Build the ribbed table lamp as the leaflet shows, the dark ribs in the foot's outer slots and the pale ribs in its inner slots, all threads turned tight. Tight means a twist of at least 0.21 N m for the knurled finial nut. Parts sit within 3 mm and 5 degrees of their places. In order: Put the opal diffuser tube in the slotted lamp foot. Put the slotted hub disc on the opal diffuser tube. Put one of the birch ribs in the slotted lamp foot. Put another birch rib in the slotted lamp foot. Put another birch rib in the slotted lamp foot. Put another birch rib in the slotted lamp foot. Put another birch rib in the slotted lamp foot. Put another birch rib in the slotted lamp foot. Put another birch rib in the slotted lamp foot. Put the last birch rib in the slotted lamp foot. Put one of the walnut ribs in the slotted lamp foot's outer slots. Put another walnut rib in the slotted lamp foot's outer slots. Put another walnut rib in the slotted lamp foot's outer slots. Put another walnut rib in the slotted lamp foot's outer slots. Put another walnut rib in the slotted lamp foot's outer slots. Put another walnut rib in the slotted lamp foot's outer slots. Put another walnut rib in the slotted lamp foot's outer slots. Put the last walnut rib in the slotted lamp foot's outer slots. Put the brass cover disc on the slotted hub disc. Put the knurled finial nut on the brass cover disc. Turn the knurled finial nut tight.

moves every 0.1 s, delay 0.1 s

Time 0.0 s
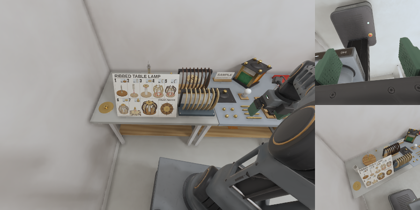C553 R613607318500600501599500483094e555538259

hold
B500500503
B501500511
B503500524
B504500536
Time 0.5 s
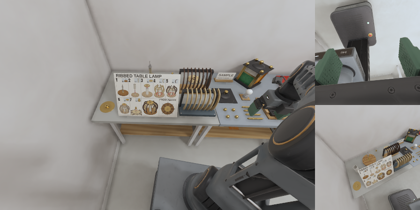C553 R613607318500600501599500483094e555538259

R499500501 B505500546
B507500555
B508500562
B508500569
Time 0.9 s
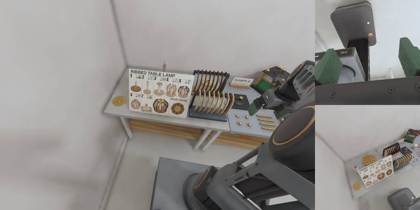C553 R612607318500600501599500483094e555538259

B508501574
B509501577
R500500501 B509501578
B509501578
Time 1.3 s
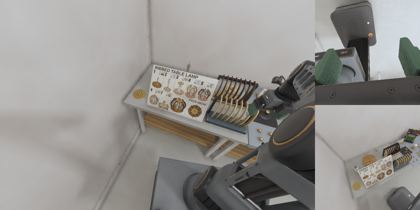C553 R612607318500600501599500483094e555538258

B509501575
B509501571
B508501566
B506501558
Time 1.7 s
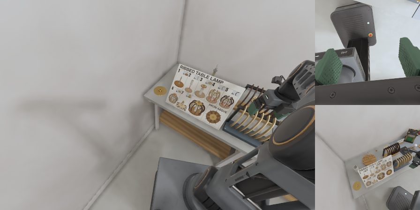C553 R612607318500600501599500483094e555538259

R500500499 B505500549
B505500539
B504500529
B502500517
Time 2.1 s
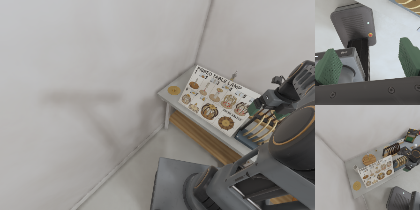C553 R612607318500600501599500483094e555538258

R501500499 B501500506
R501500499
hold
hold
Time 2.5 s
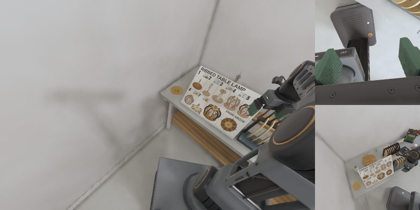C553 R612607318500600501599500483094e555538259

B501500499
B507500491
B519500478
B531499462
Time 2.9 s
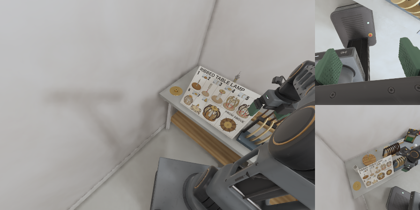C553 R613607318501600501599500483094e555538259

R501501502 B542498448
B550497438
R501500500 B555496433
B559496430
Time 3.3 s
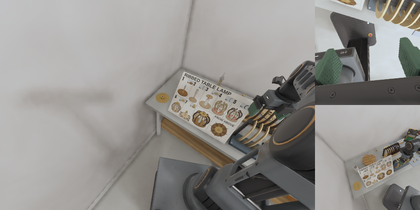C553 R613607318501600501599500483094e555538259

R501500500 B560496431
B557496434
B551497440
B543498450
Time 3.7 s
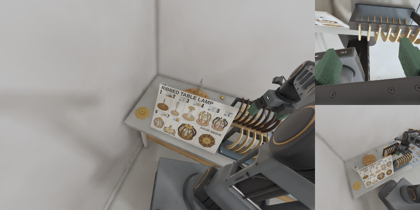C553 R613607318500600501599500483094e554538256

B534498461
B522499474
B510499490
R499500499
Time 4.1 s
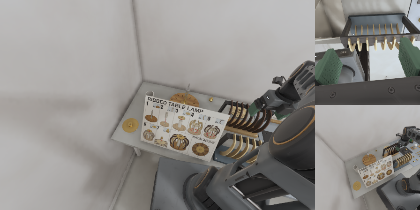C553 R613607318500600501599500483094e555538258

hold
hold
hold
hold
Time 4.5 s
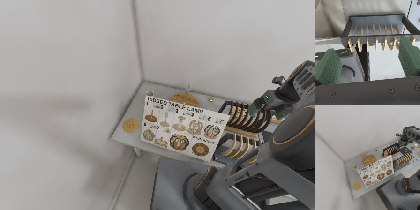C553 R613607318500600501599500483094e555538259

hold
hold
B497500503
B489500511
B476499523
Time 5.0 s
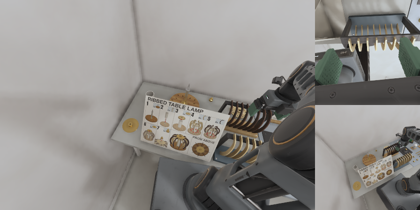C553 R613607318500600501599500483094e554538257

B462499534
R499499498 B451498542
B445498549
R499500500 B441497554
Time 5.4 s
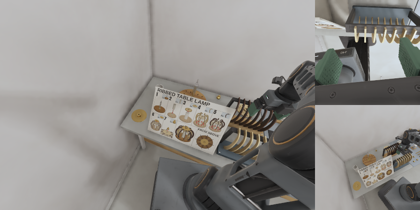C553 R612607318500600501599500483094e554538256

B440497555
B442498553
B448498547
B458499541
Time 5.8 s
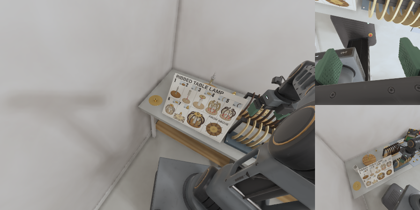C553 R612607318501600501599500483094e555538259

B470499530
R501501502 B483500516
R502500501 B497500507
B512500510
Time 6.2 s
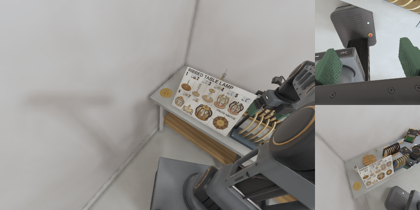C553 R612607318501600501599500483094e555538259

B527501524
R499501502 B541502538
B551502545
B556503547
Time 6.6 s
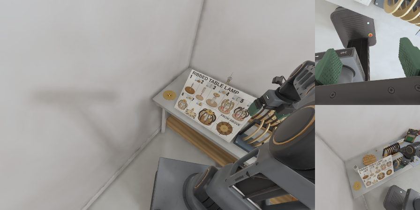C553 R612607318500600501599500483094e555538262

B559503550
B558503547
B553502540
B543502533
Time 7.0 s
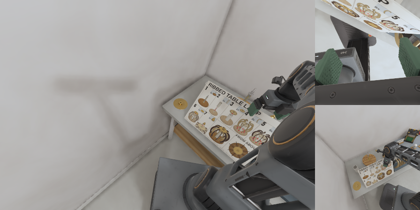C553 R612607318500600501599500483094e555538261

B530501523
B516501511
B505501499
B502501487
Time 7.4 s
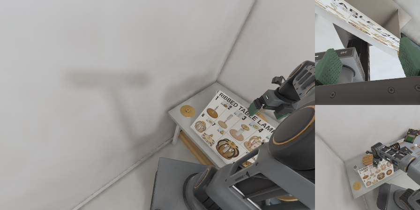C553 R612607318500600501599500483094e555538258

B504500475
R501501501 B507500463
B510500453
R501500499 B512500444
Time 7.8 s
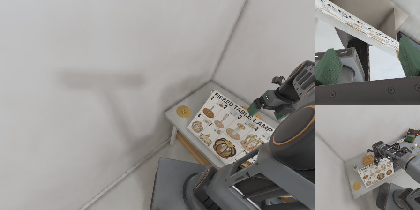C553 R613607318501600501599500483094e555538259

R501500500 B513500436
B515500430
B516499425
B517499421
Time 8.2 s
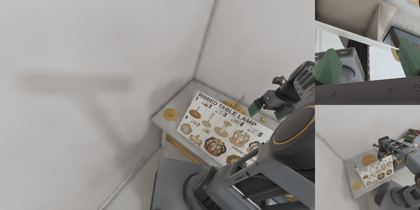C553 R613607318500600501599500483094e556538260

B516499420
B516499422
B516499424
B516499429
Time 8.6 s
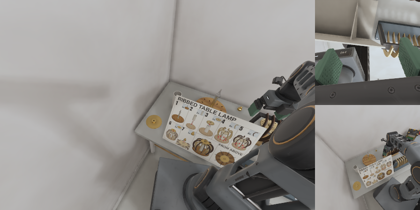C553 R613607318500600501599500483094e556538260

B514499436
B512500444
B510500454
B508500464
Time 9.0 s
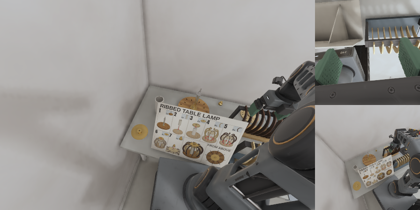C553 R613607318500600501599500483094e555538259

B505500475
B503500488
R499500500
R499500501
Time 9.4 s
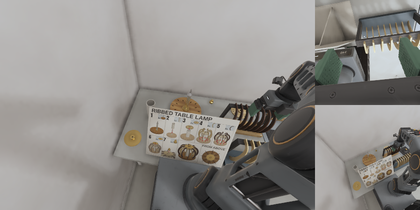C553 R613607318500600501599500483094e555538259

hold
hold
R500499500 B500500500
R497492501
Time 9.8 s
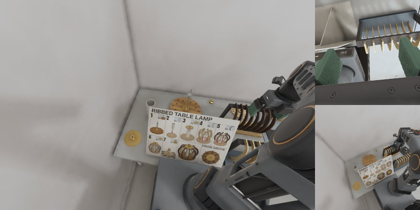C553 R613607318500600501599500483094e555538259

R493484503
R482481507
R469482513500500500484
R456491518
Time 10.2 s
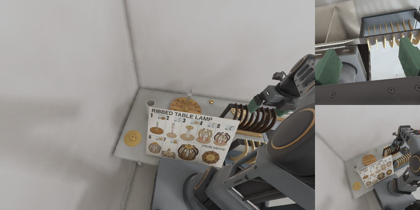C553 R607600320501600501599500483094e551537256

R448502521
R445509522
R445513522
R445516522500499501500
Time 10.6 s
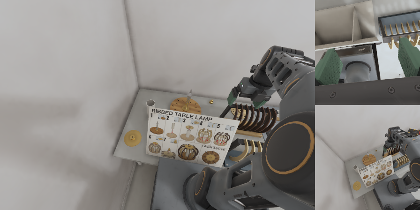C553 R584601330501600501599499483084e548537254

R445517522
R446518522
R446519522
R445520522
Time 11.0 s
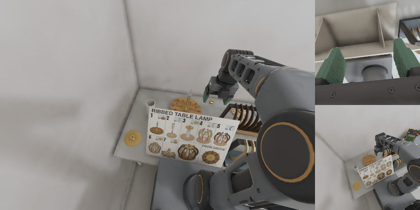C553 R563608338501600500599500484078e548537257

R446519522
R446519522501499501500
R446520522
R446521522
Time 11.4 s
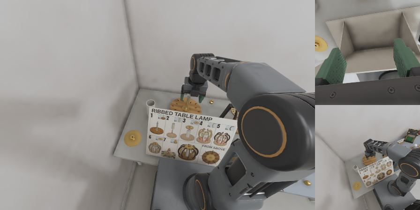C553 R539616347500600501599500484078e546539267

R446521522
R447522521
R447524521500499500500
R448526522
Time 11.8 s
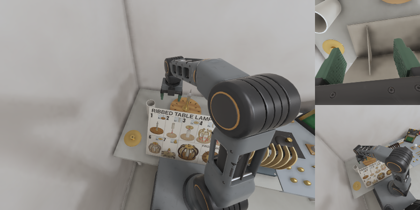C553 R516625357500600501599500485078e538543281

R451528521
R459531517
R469532513
R482528508501499501500
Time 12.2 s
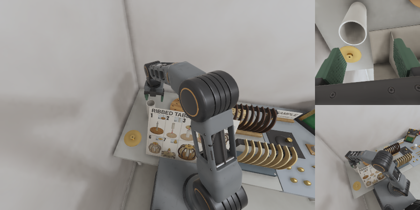C553 R495637365500600500599500485078e527553294

R493521504
R498511501
hold
hold
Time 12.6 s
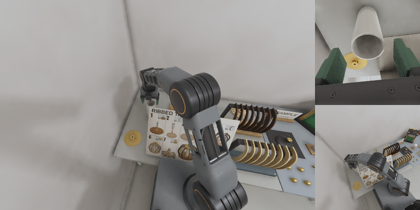C553 R490646367500600501599500486078e524558299

hold
R501504500
R502507500
R501510500
R500511500
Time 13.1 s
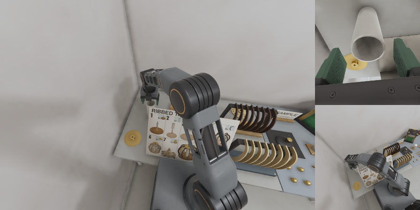C553 R490648367499600501599501486078e523559300

R500508499
hold
hold
hold
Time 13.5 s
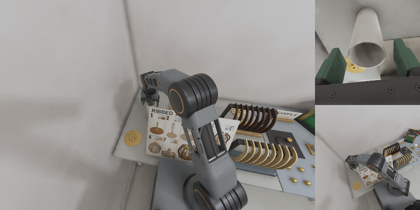C553 R490650367500600501599501486078e523559300

R500500501500500500495
hold
R500500500500500500495
hold
hold
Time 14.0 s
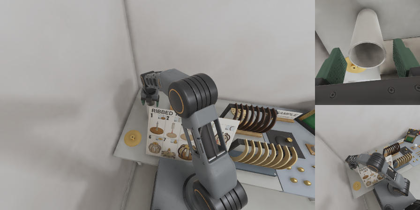C553 R490650367500600501599501486073e523559300

R500500500500500500495
hold
R500500500500500500495
R500500500500500500495
R501500500500500500495
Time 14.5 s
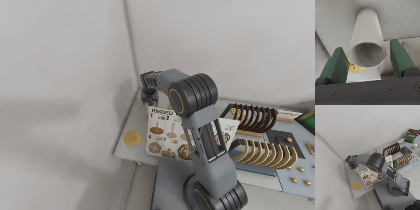C553 R490650367500600501599501486068e523559300

R501500500500500500495
R500500500500500500495
R500500500500500500495
R500500500500500500495
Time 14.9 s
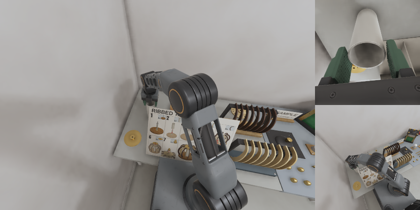C553 R490650367500600501599501486056e523559300

R500500500500500500495
hold
R500499500500500500495
R500494500
R501486500500500500504
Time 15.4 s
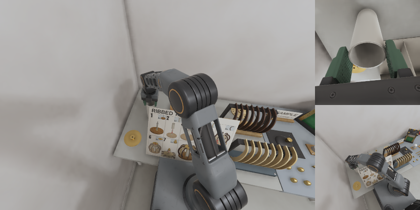C553 R490650367500600501599500486055e523559300

R504474501
R510463502
R520454503
R529451505
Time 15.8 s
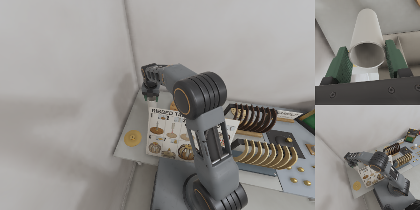C553 R495634368500600501599501486055e528554296

R534450506
R536452507
R537454507
R539454508
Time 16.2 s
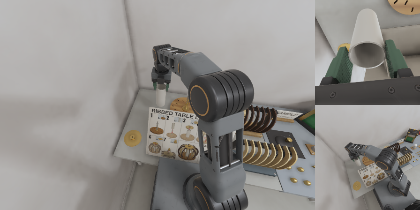C553 R508616370499600501599501486055e533550291

R541456508
R543458508
R545461509500501500500
R547464509
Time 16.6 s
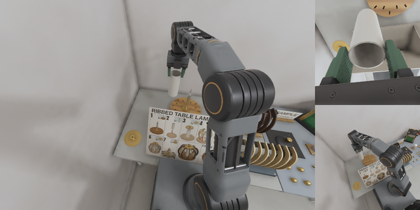C553 R529594374499600501599501486055e542548290

R548472509
R545483509
R537499508
R529512506
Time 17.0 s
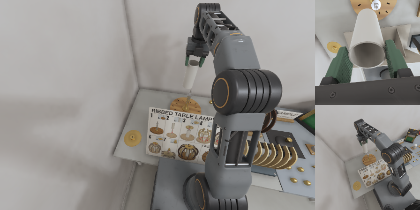C553 R547586377499600501599501486055e546549293

R516518503
R506516501
R500509500
hold
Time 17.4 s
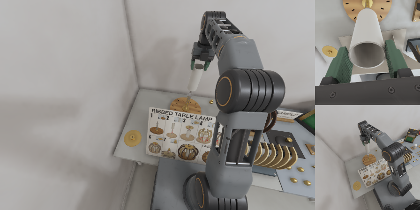C553 R553593379500600501599500486055e549550294

R500500500
hold
R500501500
R500507500
R500513500
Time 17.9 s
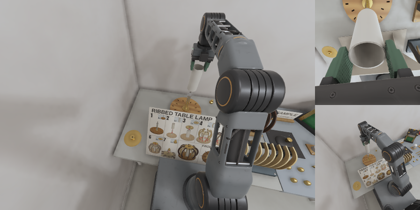C553 R553595379500600501599500486055e549550294

R500515500
R500515501
R500518500
R500522500
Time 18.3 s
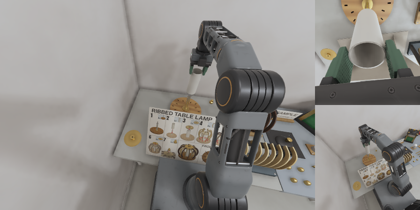C553 R553601379500600501599500486055e549550294

R500531500
R500541500
R500546500
R500546499
